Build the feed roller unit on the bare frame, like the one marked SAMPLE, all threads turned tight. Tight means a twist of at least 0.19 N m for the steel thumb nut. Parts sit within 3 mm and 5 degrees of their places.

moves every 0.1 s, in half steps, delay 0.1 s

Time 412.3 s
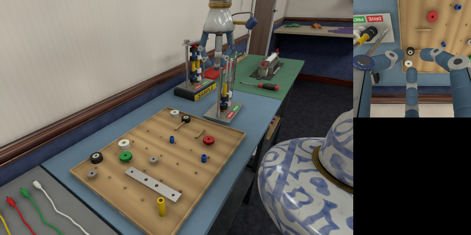C531 R524544398500600501408500460027t500479647i519511647m481510647e564454333

R455530409
R455534409498498501500
R456536410498498501500
R458536412
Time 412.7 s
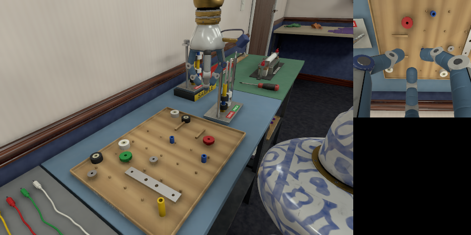C531 R512552376500600500409500459027t500479647i519511647m481510647e566453327

R458538412
R458542412498498501500
R457544415
R459544414500498500500
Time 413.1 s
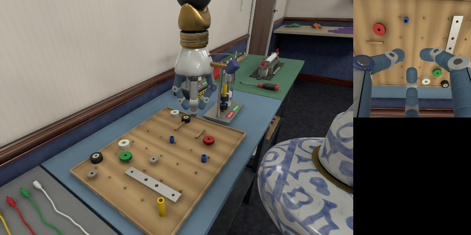C531 R504560360500600500409500458027t500479647i519511647m481510647e563453324

R459544414
R458546416498498501500e454514474
R460548418
R460550418498498501500
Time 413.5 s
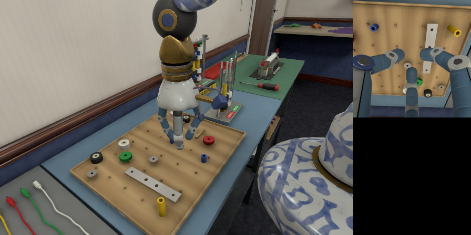C531 R493571339501600501410501457027t500479647i519511647m481510647e554456320

R461552420
R463552426
R472544441
R480534460
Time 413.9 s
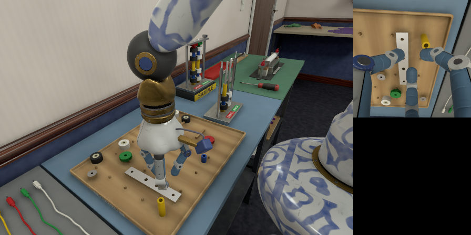C531 R484582322501600500410501456027t500479647i519511647m481510647e542461314

R490518483
R498506494
hold
hold
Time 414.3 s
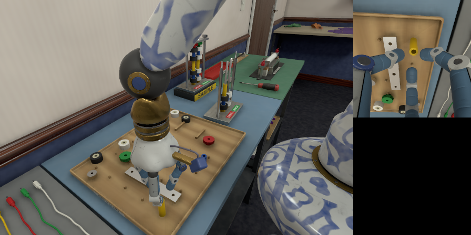C531 R482586318500600500410500456027t500479647i519511647m481510647e538464312

R497524500
R496548498
R496558498
R498550501
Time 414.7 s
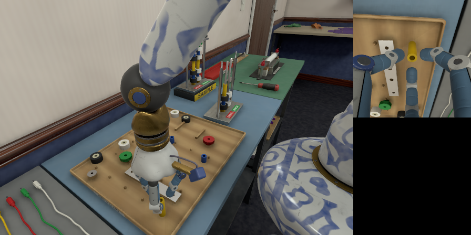C531 R482593318500600500410500456027t500479647i519511647m481510647e534466312

R501530502
hold
hold
hold
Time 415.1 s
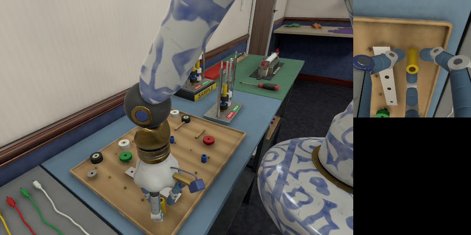C531 R482598318500600500410500456027t500479647i519511647m481510647e530470312

R500500500t500503500i497498500m503499500
Rt500505500i495497500m505498500
Rt500505500i495497500m505497500
Rt500505500i495497500m505497500
Rt500505500i495497500m505497500
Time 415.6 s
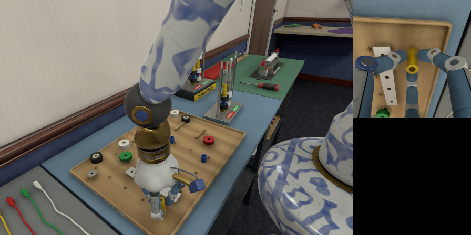C531 R482598318500600500410500456020t500482647i516509647m484509647e530470312

Rt500505500i495497500m505497500
Rt500501499i497499498m503498498
Rt500504497i493496495m507496495
Rt500508495i489494493m511494493
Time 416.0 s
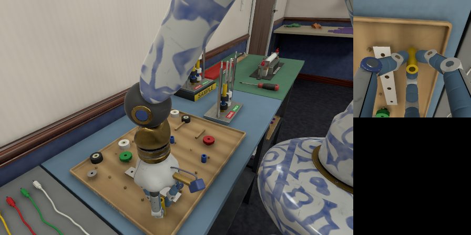C531 R482598318500600500410500456012t500486647i512507648m488507648e530470312

Rt500509496i489493494m512494494
R501496502i489494494m511494494
R503478508
R507456517
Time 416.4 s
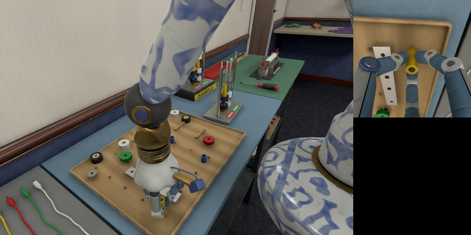C531 R482598318500600500410500456010t500486646i512506646m489506646e530470312

R520442540500498500500
R533436565
R540434578500498500500
R539434580
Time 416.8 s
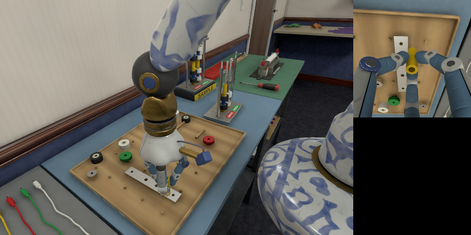C531 R486587326500600500411500455010t500487646i511507646m489506646e540463316

R540436582
R542440584502498499500
R543440585
R543442585502498499500
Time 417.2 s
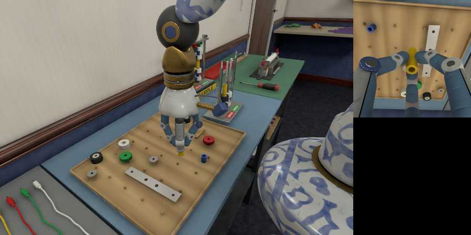C531 R495573344499600500411499454010t500487646i511507646m489506646e553456322

R543444585
R542444588500498497500
R542446588i490493494m510494494
R542448588500498500500
